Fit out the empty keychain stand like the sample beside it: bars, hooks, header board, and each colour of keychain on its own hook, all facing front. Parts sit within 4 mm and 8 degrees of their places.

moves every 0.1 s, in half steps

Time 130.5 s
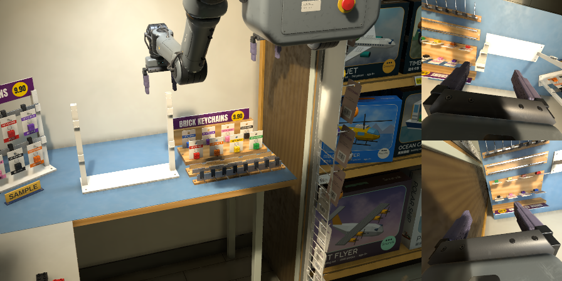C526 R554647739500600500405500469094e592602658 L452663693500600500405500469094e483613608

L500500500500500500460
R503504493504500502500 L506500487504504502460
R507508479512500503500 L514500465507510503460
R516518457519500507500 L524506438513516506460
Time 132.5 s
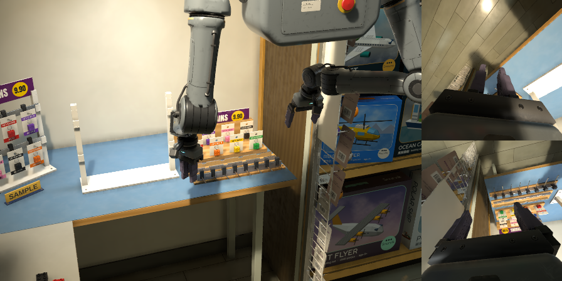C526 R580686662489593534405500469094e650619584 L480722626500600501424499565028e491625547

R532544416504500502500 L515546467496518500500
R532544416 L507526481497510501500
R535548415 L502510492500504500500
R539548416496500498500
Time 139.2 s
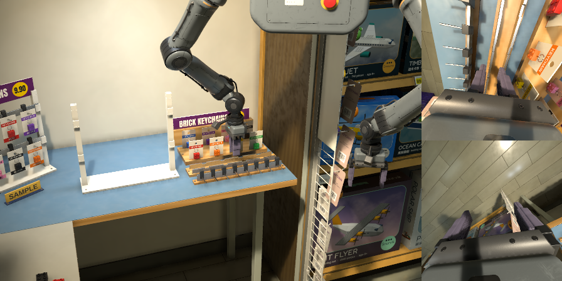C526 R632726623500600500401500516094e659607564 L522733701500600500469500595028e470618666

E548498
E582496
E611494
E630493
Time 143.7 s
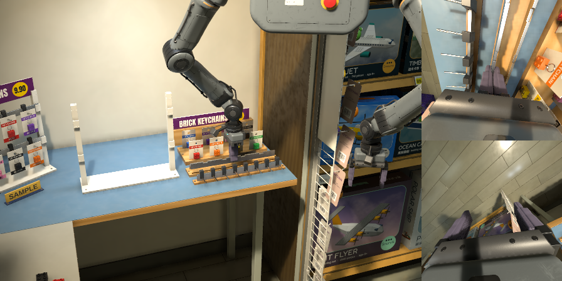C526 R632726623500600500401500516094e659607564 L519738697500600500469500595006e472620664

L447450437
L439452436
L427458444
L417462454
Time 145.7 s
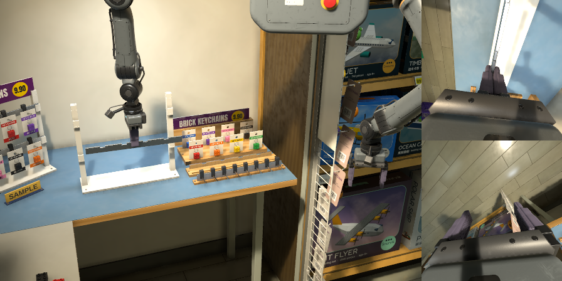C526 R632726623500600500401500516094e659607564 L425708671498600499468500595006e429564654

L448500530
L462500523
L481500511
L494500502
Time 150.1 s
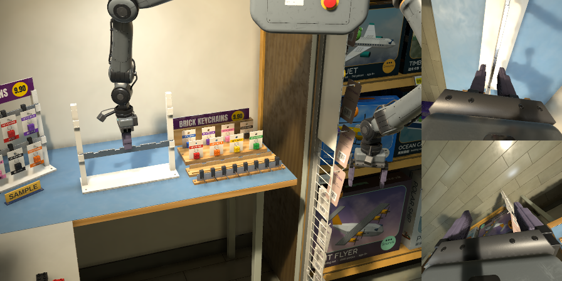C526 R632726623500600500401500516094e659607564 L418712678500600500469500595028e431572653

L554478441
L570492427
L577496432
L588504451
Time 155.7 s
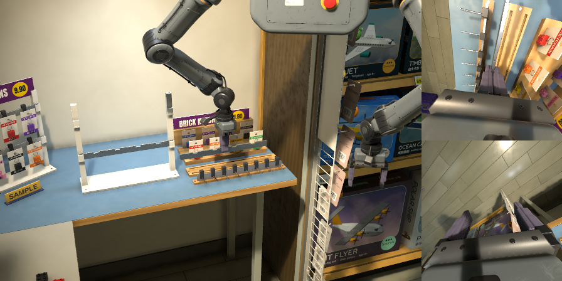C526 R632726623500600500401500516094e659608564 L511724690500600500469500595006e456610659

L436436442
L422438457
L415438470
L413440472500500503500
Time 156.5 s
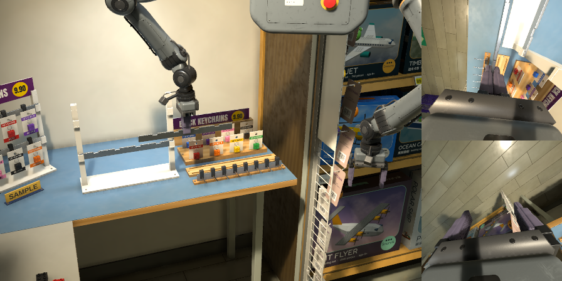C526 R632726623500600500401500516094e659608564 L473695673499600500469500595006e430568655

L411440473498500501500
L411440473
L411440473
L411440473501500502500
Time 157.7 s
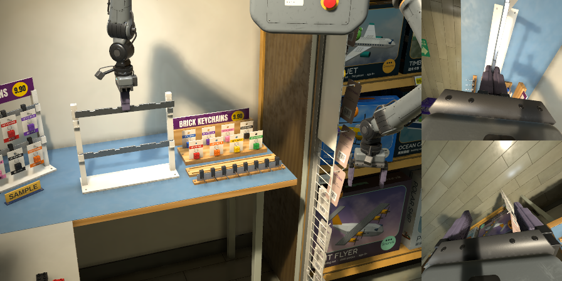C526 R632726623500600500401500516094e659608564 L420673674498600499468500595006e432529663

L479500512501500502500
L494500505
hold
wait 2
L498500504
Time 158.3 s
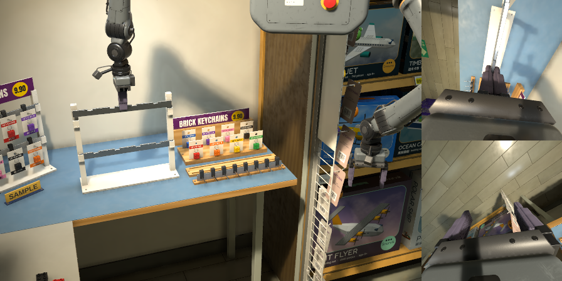C526 R632726623500600500401500516094e659608564 L418673675497600499468500595006e432529663

L496500508497500500500
L497502510
L498502511
L497504510
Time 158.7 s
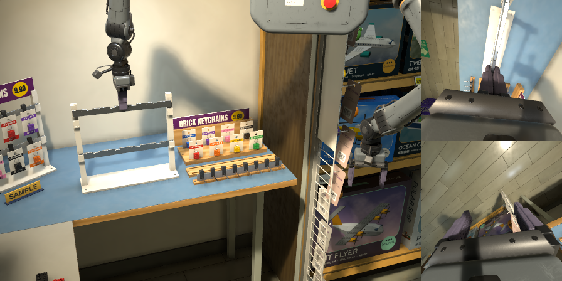C526 R632726623500600500401500516094e659608564 L418674677497600498468501595006e432530663

L497504510
L497506507
L500508503
L498510501
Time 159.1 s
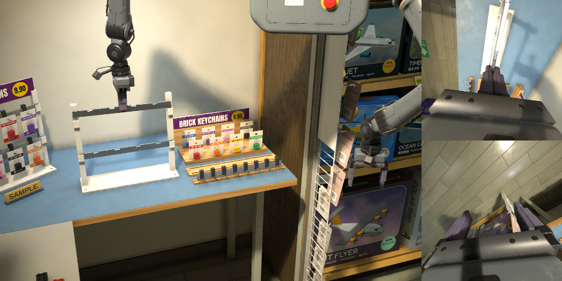C526 R632726623500600500401500516094e659608564 L417675678497600498469501595006e431532663

L498510501
L501508502
L504506502
L504506502
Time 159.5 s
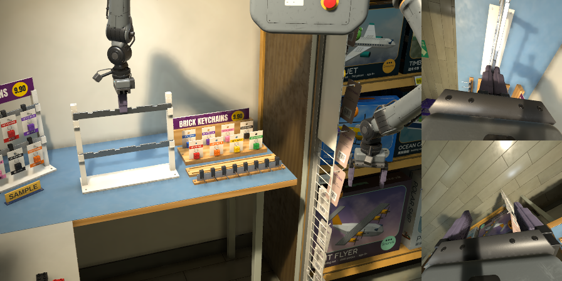C526 R632726623500600500401500516094e659608564 L417677678497600498469501595006e431534662

L501508502502500499500
L498508501500500497500
L498510501500500497500
L500510500
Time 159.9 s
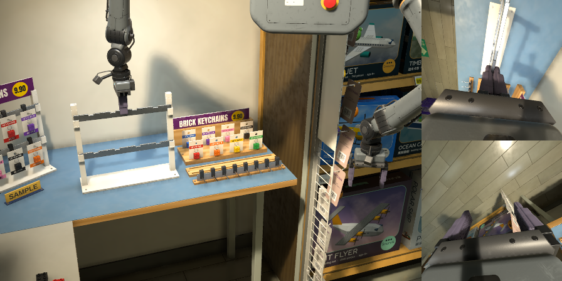C526 R632726623500600500401500516094e659608564 L417679679499600498469501595006e430537662

L500510500502500499500
L499510498
L499510498
L500508500
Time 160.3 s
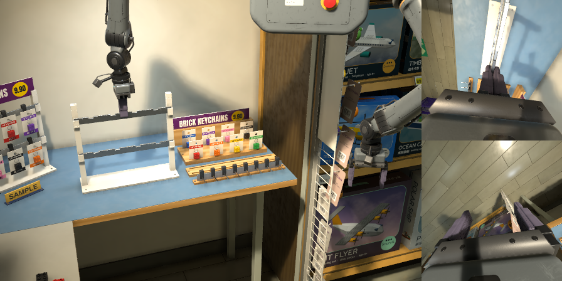C526 R632726623500600500401500516094e659608564 L417682678499600499469501595006e430539661

hold
hold
L500500500500500500522
hold
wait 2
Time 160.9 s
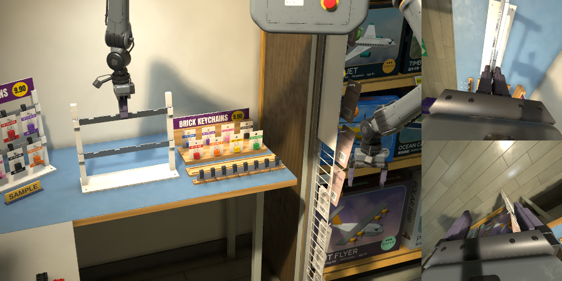C526 R632726623500600500401500516094e659608564 L417682678499600499469501595017e430539661

hold
hold
hold
hold
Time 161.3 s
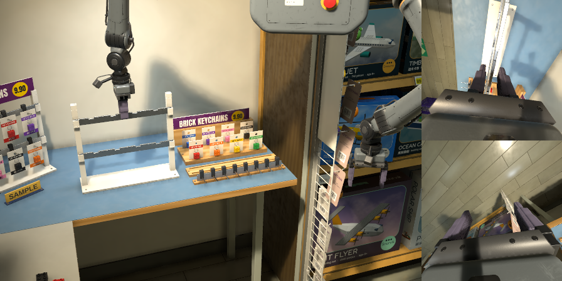C526 R632726623500600500401500516094e659608564 L417682678499600499469501595028e430539661

hold
hold
L502478499
L507456493500498500500
L528460470503490498500
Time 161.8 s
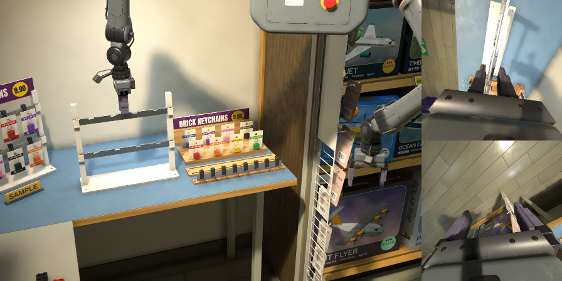C526 R632726623500600500401500516094e659608564 L419676677499600500467500594028e431534662

L555480440508480494500
L570494427511474495500
L574500432511472495500
L570514450513470493500
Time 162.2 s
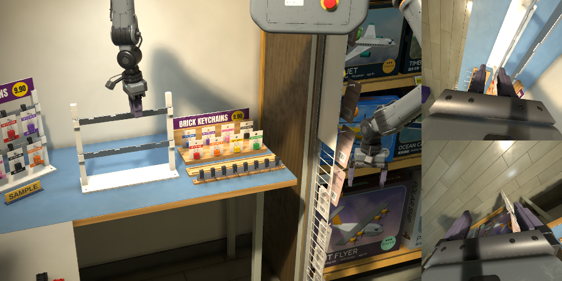C526 R632726623500600500401500516094e659608564 L434675663503600508449495586028e432529661

L563530467514468492500
L555542487514468492500
L548550502513466493500
L545552507513466493500
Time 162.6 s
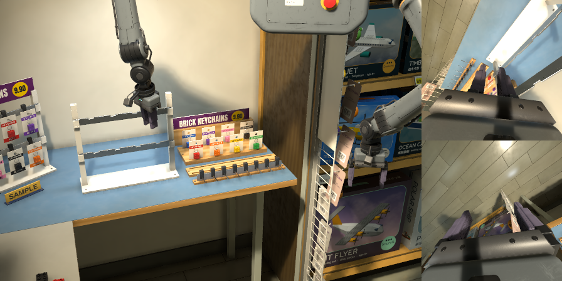C526 R632726623500600500401500516094e659608564 L445683660505598518431490572028e429540657

L545552507514468495500
L543554508514468495500
L544554510514466492500
L543552508514466492500
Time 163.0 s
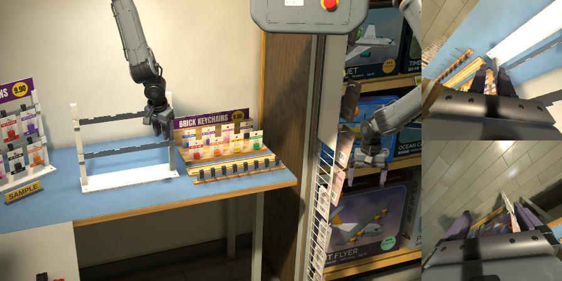C526 R632726623500600500401500516094e659608564 L456697663503595531413488547028e428557653

L545552507514468495500
L543552508514468495500
L543552508514466492500
L543552508513466493500
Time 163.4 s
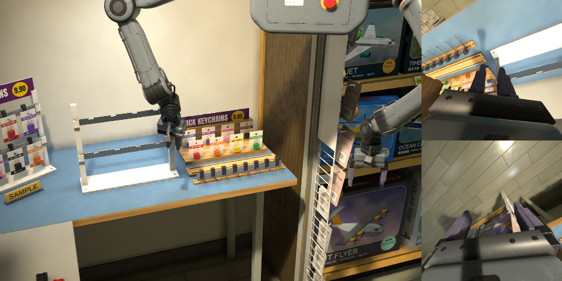C526 R632726623500600500401500516094e659608564 L465708664499591540403489522028e431575647

L543554508513466493500
L543552508514466495500
L542552507514468495500
L542552507514468492500
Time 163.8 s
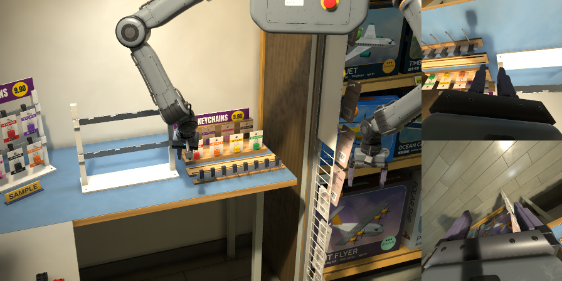C526 R632726623500600500401500516094e659608564 L475720666492587548400493496028e439593640

L543552508514466492500
L550548511514468495500
L557542513512472496500
L551532515508478497500e553552489
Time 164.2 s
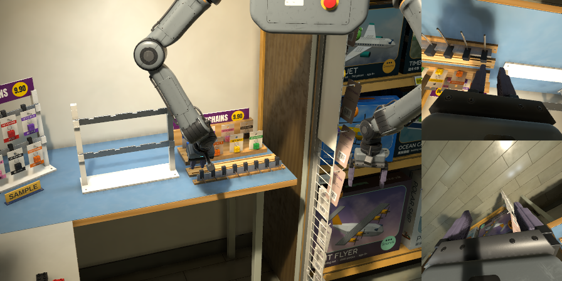C526 R632726623500600500401500516094e659608564 L486730668484583554404499473028e452609633

L539518513505486496500e536534499
L519506509
L506502501
hold
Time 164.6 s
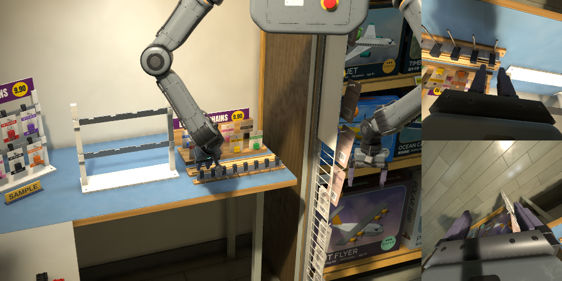C526 R632726623500600500401500516094e659608564 L490732670482582554405500469028e457614633

L500500500500500500500
L500504500
L497518510
L497534520
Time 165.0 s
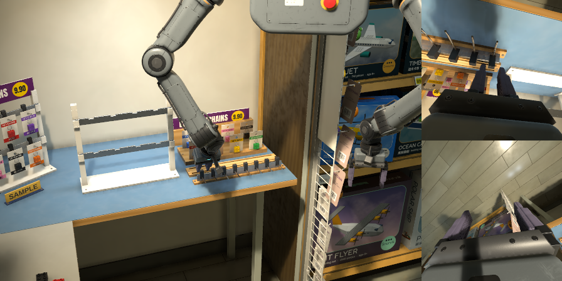C526 R632726623500600500401500516094e659608564 L489735671482582554405500469028e458615633

L496536518
L498530511
L498516504
hold
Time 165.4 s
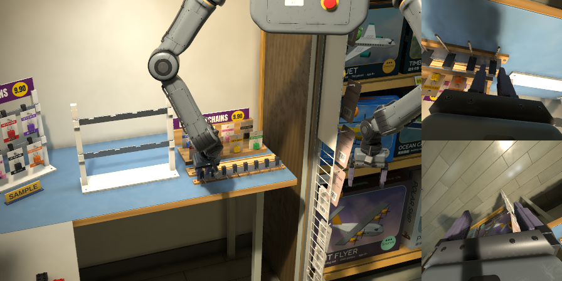C526 R632726623500600500401500516094e659608564 L489740674482582555405500469028e462618634

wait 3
L499500498500500500472
hold
L500500500
hold
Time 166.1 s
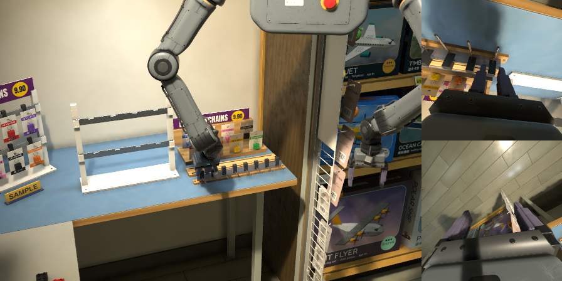C526 R632726623500600500401500516094e659608564 L489740674482582554405500469019e462618634

hold
hold
hold
hold
L500478500
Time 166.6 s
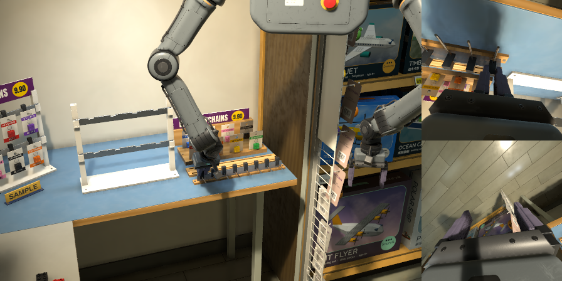C526 R632726623500600500401500516094e659608564 L489739674482582554405500469015e462618634

L497456500
L479444495
L463444490503500500500e453458507
L435452482504500502500
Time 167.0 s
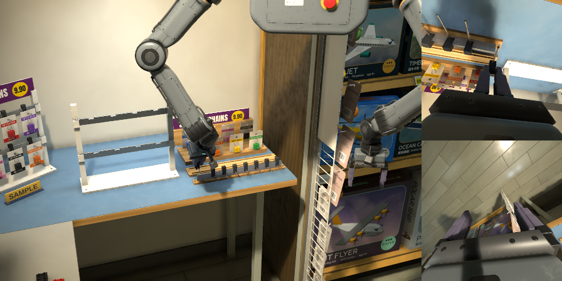C526 R632726623500600500401500516094e659608564 L483727672482582555405500469015e453610634

L411464476507500503500
L401470473508500501500
L401470473507500503500
L401470473507500503500
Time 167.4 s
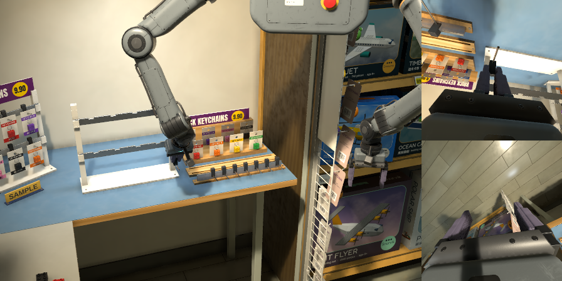C526 R632726623500600500401500516094e659608564 L464721667481579559405500469015e444600633

L401470473507500503500
L401470473507500503500e478468501
L401470473507500503500
L401468473508500504500
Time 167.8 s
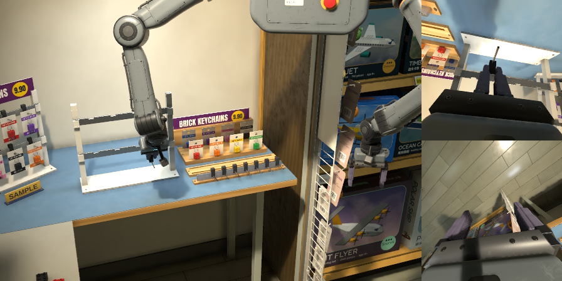C526 R632726623500600500401500516094e659608564 L440714660479575563405500469015e439592632

L403470471508500504500
L403470471507500503500
L401470475507500503500
L401472483507500503500
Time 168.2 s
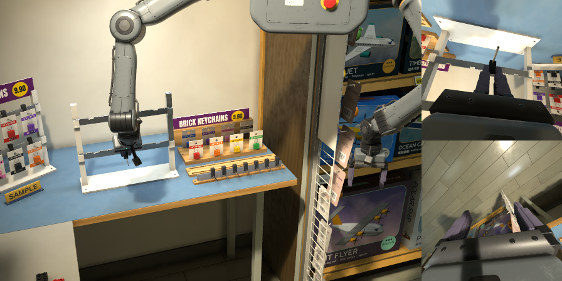C526 R632726623500600500401500516094e659608564 L418707654478571567405500469015e437588629

L405478492506498501500
L415488512504498502500
L423496531
L432502546e506516515
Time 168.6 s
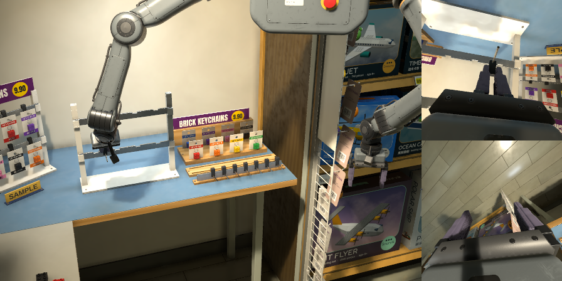C526 R632726623500600500401500516094e659608564 L401705657477569569405500469015e438589628

L442506549e507520517
L454508543e510520510
L467506529
L482502516
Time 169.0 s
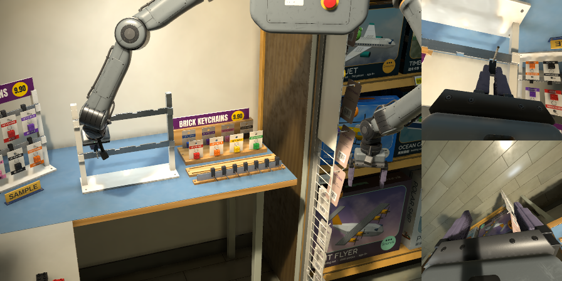C526 R632726623500600500401500516094e659607564 L390706666477569569405500468015e440593630

hold
hold
hold
L501502502
L502508503
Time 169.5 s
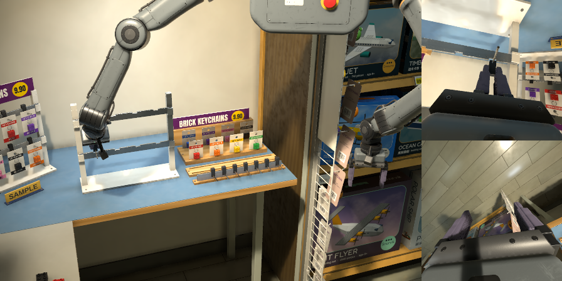C526 R632726623500600500401500516094e659607564 L390706667477569569405500468015e440593630

L502512503
L501510502
L498508501
L498506501
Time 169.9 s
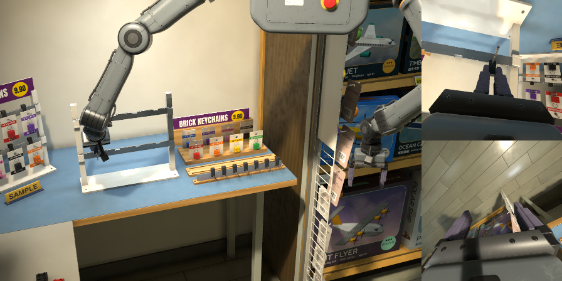C526 R632726623500600500401500516094e659607564 L390708667477569569405500468015e442596630

L500504503
L498502504497500500500
L498502504493500497500
L498502504488502497500
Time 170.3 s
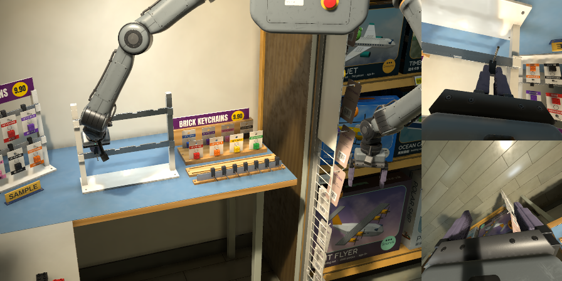C526 R632726623500600500401500516094e659607564 L390709668477571567405500468015e441596631

L498504504484502495500
L498506504483500493500
L501508504484500495500
L500508503486500495500
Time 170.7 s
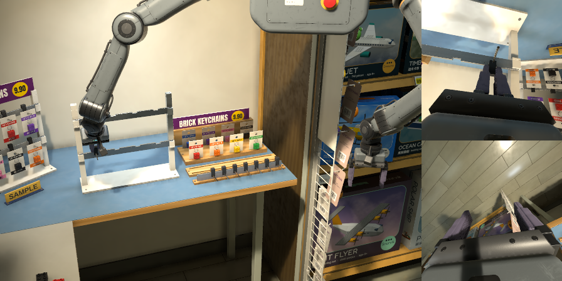C526 R632726623500600500401500516094e659607564 L390710669481579558405500469015e437589636

L498508501490500497500
L500508500493500497500
L500508500
L500506500497500500500
